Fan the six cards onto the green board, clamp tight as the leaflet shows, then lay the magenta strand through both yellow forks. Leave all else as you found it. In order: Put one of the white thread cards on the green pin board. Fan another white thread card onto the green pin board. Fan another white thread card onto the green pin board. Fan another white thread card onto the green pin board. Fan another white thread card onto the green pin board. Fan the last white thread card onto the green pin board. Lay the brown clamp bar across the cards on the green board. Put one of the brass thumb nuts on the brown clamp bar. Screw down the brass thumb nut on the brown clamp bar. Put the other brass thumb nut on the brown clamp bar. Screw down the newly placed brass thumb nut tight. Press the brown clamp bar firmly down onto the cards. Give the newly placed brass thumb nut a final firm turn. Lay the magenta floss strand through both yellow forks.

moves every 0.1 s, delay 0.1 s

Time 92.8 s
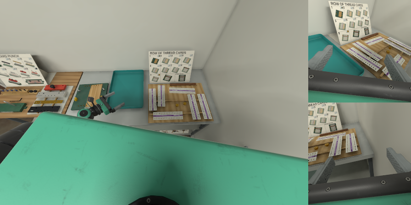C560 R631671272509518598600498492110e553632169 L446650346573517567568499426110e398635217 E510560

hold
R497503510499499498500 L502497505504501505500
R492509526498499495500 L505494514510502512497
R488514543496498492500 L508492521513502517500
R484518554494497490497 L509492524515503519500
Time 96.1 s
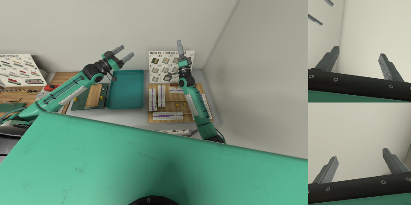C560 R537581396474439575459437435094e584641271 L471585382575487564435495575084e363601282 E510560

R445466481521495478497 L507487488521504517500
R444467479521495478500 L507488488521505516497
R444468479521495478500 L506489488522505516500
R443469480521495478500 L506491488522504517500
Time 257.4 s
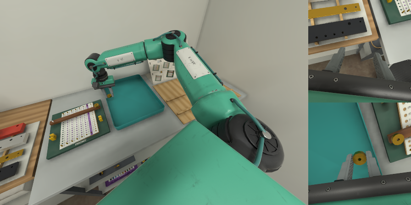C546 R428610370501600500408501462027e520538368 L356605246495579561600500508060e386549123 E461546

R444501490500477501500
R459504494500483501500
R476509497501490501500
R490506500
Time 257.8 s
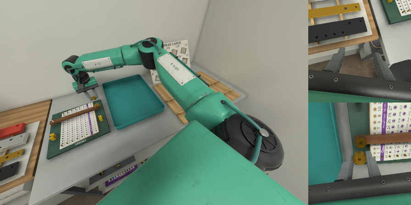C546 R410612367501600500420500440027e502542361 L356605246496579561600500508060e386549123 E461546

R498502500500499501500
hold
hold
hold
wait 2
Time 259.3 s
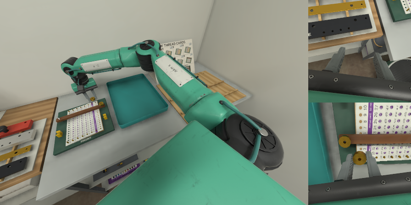C546 R409613367499600499421499439027e500543360 L355604245495579561600500508060e384549122 E461546

B511550539
B510545536
B507533527
B503518515
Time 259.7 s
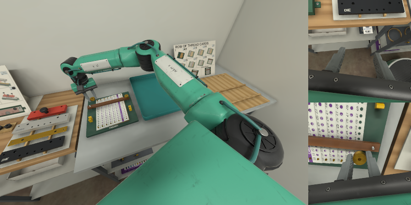C546 R410613368501600500421501439027e503543361 L357605246496579562600499508060e388549124 E461546

hold
hold
hold
hold
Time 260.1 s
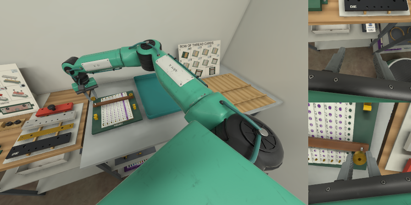C546 R409613368500600500421499439027e501543360 L356604246495579561600500508060e385549123 E461546

hold
hold
hold
hold
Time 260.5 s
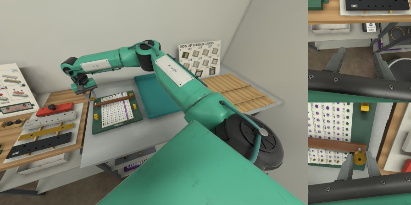C546 R409613368500600500421500439027e502543361 L356605246495579561600500508060e386549123 E461546

hold
hold
R501498500
R502498501
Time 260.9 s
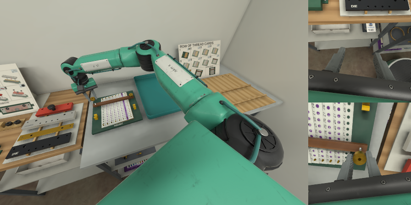C546 R409613368500600500421500439027e501543361 L356605246495579561600500508060e386549123 E461546

R502498501
hold
hold
hold
R500506499
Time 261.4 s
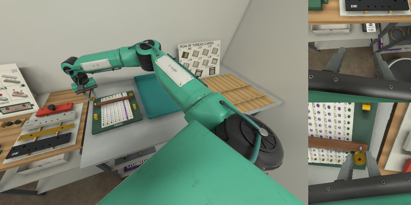C546 R409613368500600500421500439027e502543361 L356605246495579561600500508060e386549123 E461546

R499513498
R500516499
R501513500501500500500
R502508499
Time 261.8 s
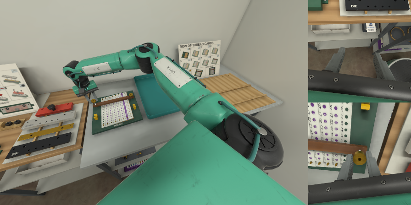C546 R409619368500600500421500439027e500546360 L356605246495579561600500508060e386549123 E461546

R501502499
hold
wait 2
R502500500
R502502500499500500500
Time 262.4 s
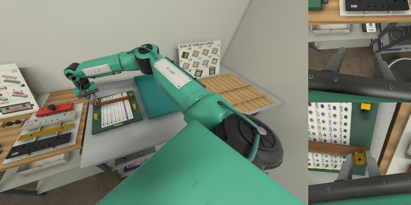C546 R409620367500600501421501439027e500547360 L356605246495579561600500508060e386549123 E461546

R502503500
R501504500
R501504500
R501504500
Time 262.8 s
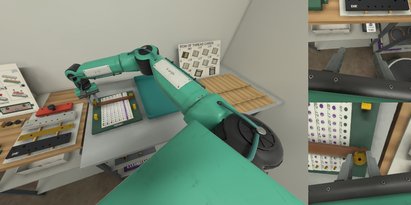C546 R409622368501600500421500439027e500548360 L356605246495579561600500508060e386549123 E461546

hold
R501499500
hold
hold
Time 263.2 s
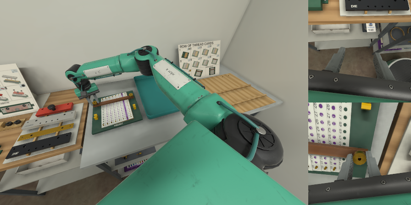C546 R409622368501600500421500439026e500548360 L356605246495579561600500508060e386549123 E461546

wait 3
R502499500501523500500
R502499500501546500500
R502499500501556500500
R502499500501556500500
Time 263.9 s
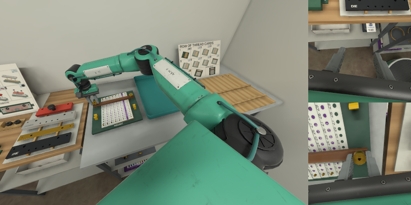C546 R409622368500600500403500478025e500547360 L356605246495579561600500508060e386549123 E461546

R501500500501557500500e494494496
R501500500501556499500
R501500500501556499500
R501500500501556500500
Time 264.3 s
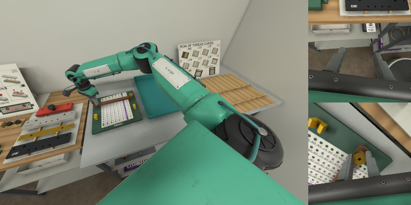C546 R409622368501600500418501557025e498545359 L356605246495579561600500508060e386549123 E461546

R501500500501557500500
R501500500501557500500
R501500500501557500500e496493496
R501500500501556500500
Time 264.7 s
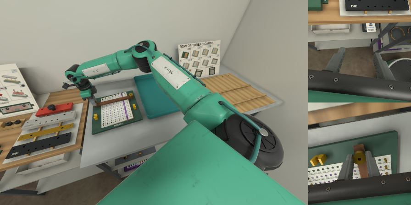C546 R409622367501600500488501599025e498542359 L356605246495579561600500508060e386549123 E461546

R501500500501556499500
R501500501501556499500
R501500501501557499500
R501501501501557500500e494493495
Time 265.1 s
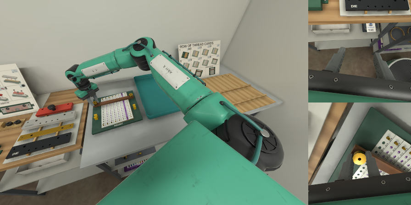C546 R409622367501600499565500576025e497540357 L356605246495579561600500508060e386549123 E461546

R502501501501557499500
R502501501501557499500
R502501501501557499500
R502501501501556499500e496499497
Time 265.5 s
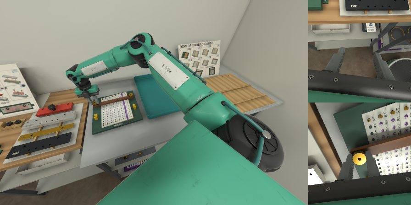C546 R409622367500600498600500502025e496536356 L356605246495579561600500508060e386549124 E461546

R502501501501556498500
R502501501501557498500
R502501501501557499500
R502501501501549499512
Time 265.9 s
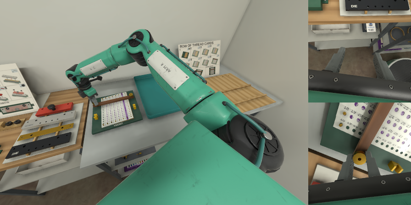C546 R408622367500600499569499428025e495533354 L356605246495579561600500508060e386549123 E461546

R502501501500510499500
R502500500500468500500
R502499500500447501500
R502498499500443501500
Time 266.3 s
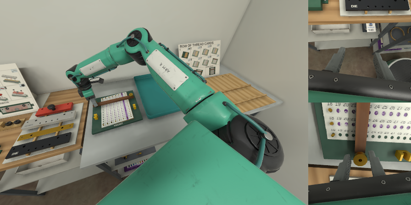C546 R409622367500600499571499430037e496534355 L356605246496579561600500508060e386549123 E461546

R501499499499443500500
R501499499499443500500
R501499500500444501500
R502499500500444501500
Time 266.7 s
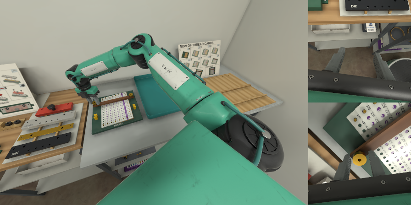C546 R409622367501600499600499507037e497539357 L356605246495579561600500508060e386549123 E461546

R502499500499444501500
R501499500499443501500e498507501
R501500500500443501500
R501499500500443501500
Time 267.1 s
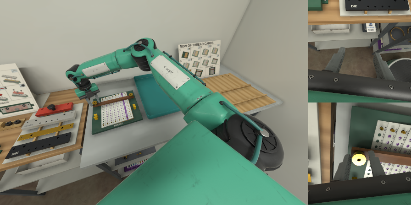C546 R409622368501600499562500578037e498542358 L356605246495579561600500508060e386549123 E461546

R501499499499443500500
R501499500499444500500
R501499500500444501500
R502499500500443501500
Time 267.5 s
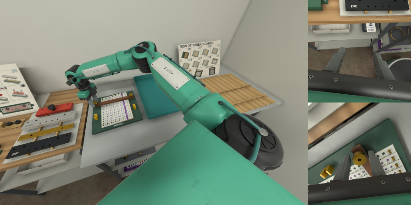C546 R409623368502600500484501599037e499545359 L356605246495579561600500508060e386549123 E461546

R502499500499443501500
R501500500499443500500e500507500
R501499500500443500500
R501499499500444501500
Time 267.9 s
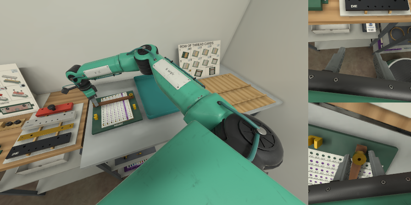C546 R409623368501600500416501553037e499548360 L356605246495579561600500508060e386549123 E461546

R501499499499444501500
R501499500499443500500
R501499500500443500500e499504499
R501499500500443501500
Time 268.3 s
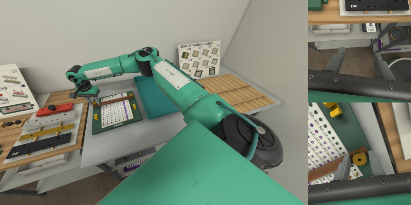C546 R409623368500600500404500473037e500550361 L356605246495579561600500508060e386549123 E461546

R501498500499443501500
R502499500499451500478
R502499500500490500500
R501500499501532500500e495495497
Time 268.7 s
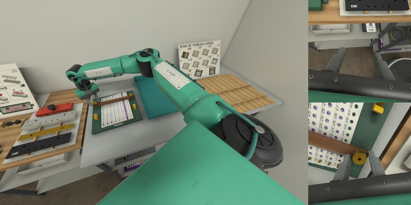C546 R409622367500600499445499416027e501551361 L356605246495579561600500508060e386549123 E461546

R502500500501553499500
R502500500500557499500
R502500500500557500500
R501500500501557500500
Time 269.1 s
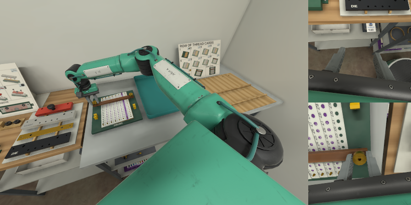C546 R409621368500600500403500476027e500548361 L356604246495579561600500508060e386549123 E461546

R501500500501557499500
R501500500501556499500
R501500500501557500500
R501500500501557500500e496494497
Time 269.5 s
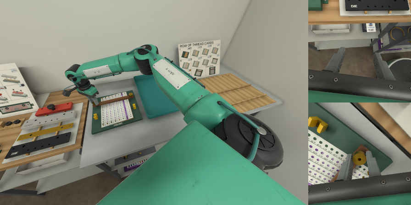C546 R409622368501600500417501556027e499547360 L356604246495579561600500508060e386549123 E461546

R501500500500557500500
R501500500501557500500
R501500500501557499500
R501500500501556499500
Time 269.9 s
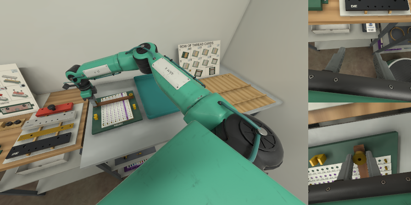C546 R409622368501600500487500599027e498545359 L356605246495579561600500508060e386549123 E461546

R501500500501556500500e496492496
R501500500501557500500
R501500501501557500500
R501500501501557500500
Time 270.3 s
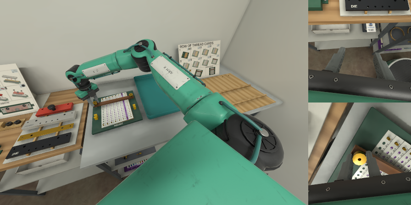C546 R409622367501600499565500576027e497542358 L356605246495579561600500508060e386549123 E461546

R501500501501557499500
R501500501501556499500
R502500501501557499500
R502500501501557499500e494491494
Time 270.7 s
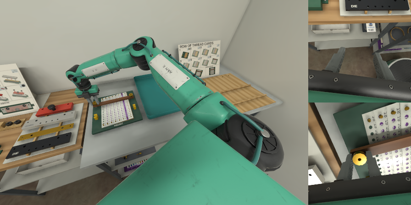C546 R409622367500600499600500504027e497539357 L356605246495579561600500508060e386549123 E461546

R502500501501557499500
R502500501501557499500
R502500501501557499500
R502500501501553499500
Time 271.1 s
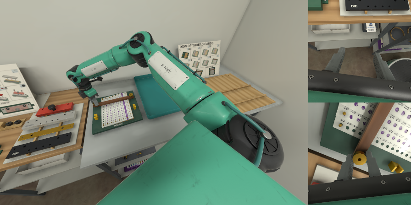C546 R409623367500600499569499428027e495534355 L356605246495579561600500508060e386549124 E461546

R502500501500533499500
R502500501500512499500
hold
R502500501500500500500
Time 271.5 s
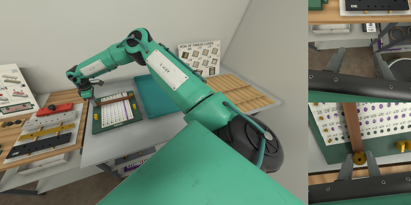C546 R409623368500600499535499406027e494533354 L356605246495579561600500508060e386549124 E461546

hold
R501499500
hold
hold
hold
R501499500500500500500
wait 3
R501499500500496500510
R502500500500476500500
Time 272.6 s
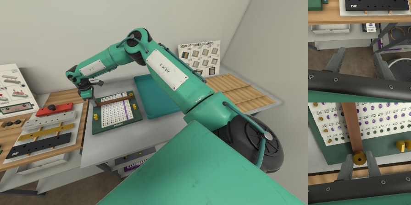C546 R408623367500600499535499406027e494533354 L356605246495579561600500508060e386549123 E461546

R502500500500455500500
R502500500499445501500
R502499500499443501500
R502499500500444501500
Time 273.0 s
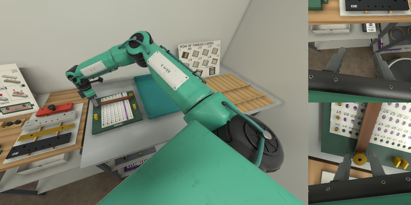C546 R409623367500600499584499446037e496537356 L356605246495579561600500508060e386549123 E461546

R501499499500444501500
R501500500499444500500
R501499500499443500500e499507500
R502499500500443501500
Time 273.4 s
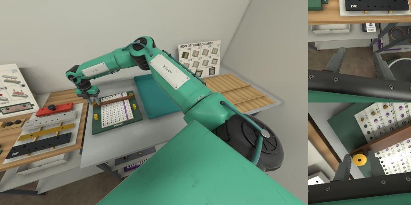C546 R409623368501600499597499526037e497541358 L356605246495579561600500508060e386549123 E461546

R501498500500444501500
R501499500499444501500
R501499499499443501500
R502500500500444501500
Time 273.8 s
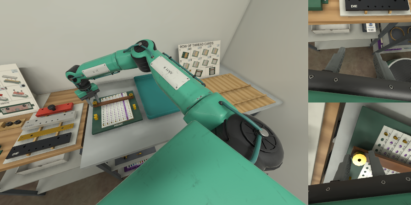C546 R409623368501600499545500589037e498544359 L356605246495579561600500508060e386549123 E461546

R501499500500444500500
R501499500500444500500
R501499499499443501500
R502500500499443501500e501505501
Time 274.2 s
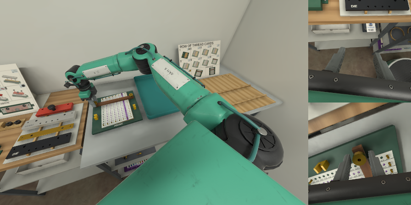C546 R409623368501600500465500594037e499547360 L356605246495579561600500508060e386549123 E461546

R502499500499443500500
R501498499500444500500
R501499499500444501500
R501499500499444501500
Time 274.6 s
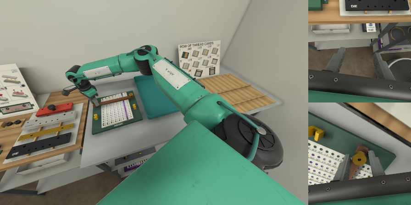C546 R409623367501600500407501536037e500549360 L356605246496579561600500508060e386549123 E461546

R501500500499444500500
R501499500500444500500
R501499500500443501500e499504500
R502499500499443501500
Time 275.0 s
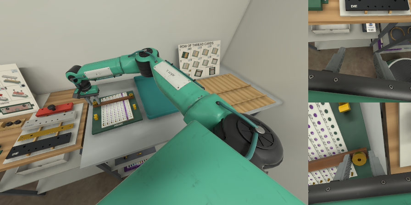C546 R409623367500600500410500455037e500551361 L356605246495579561600500508060e386549123 E461546

R502499500499451500478
R501499500500490500500
R501499499501532500500
R501499500501553500500e495494497
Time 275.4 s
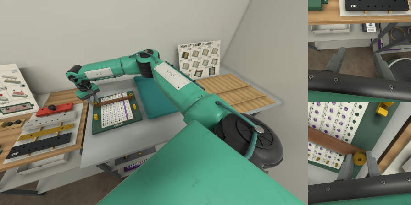C546 R409623368500600500434500425027e501552361 L356605246495579561600500508060e386549123 E461546

R501499500500557499500
R501499500500557500500
R501499500501557500500
R501499500501557500500
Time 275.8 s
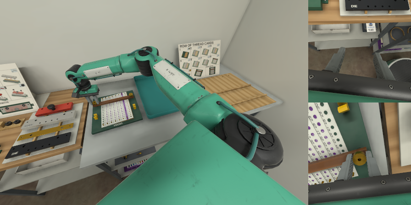C546 R409622368500600500400500499027e500548360 L356604246495579561600500508060e386549123 E461546

R501499500501557500500
R501499500501557499500
R501500500500557499500e495494496
R501500500500557500500
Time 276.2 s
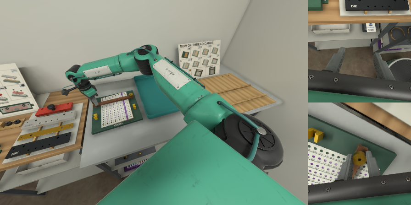C546 R409622368501600500432501573026e499547360 L356604246495579561600500508060e386548123 E461546

R501499500501557500500
R501499500501557500500
R501499500501556499500
R501499500501556499500
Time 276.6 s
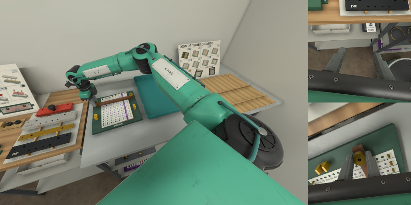C546 R409623367501600499509501600025e498545359 L356605246495579561600500508060e386549123 E461546

R501500500501557499500
R501500500501557499500e494493495
R501500500501557499500
R501500500502557499500
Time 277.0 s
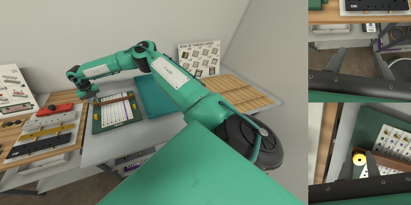C546 R409623367501600498580501560025e497542358 L356605246495579561600500508060e386549123 E461546

R502500500501557499500
R502500500501556499500
R502500500501556499500
R502500500501557499500
